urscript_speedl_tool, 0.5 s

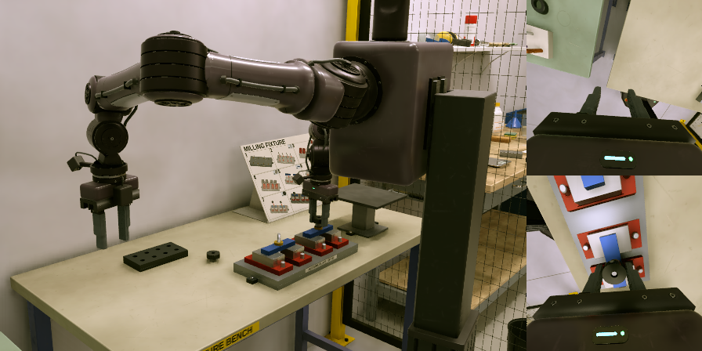R 179 542 1567, 0 100 0, -63 0 78, 40. L -295 392 1006, 0 100 0, 53 0 85, 48. Base. Camera 1500, 0 25 97, 100 -1 0

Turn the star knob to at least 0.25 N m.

speedl(in_tool([-0.001, 0.000, 0.000, 0.00, 0.00, 2.12]), a=5) # right
rq_move(184) # right
speedl(in_tool([0.000, 0.000, 0.000, 0.00, 0.00, 0.00]), a=5) # left
rq_move(144) # left
set_base([0.000, 0.000, 0.000])
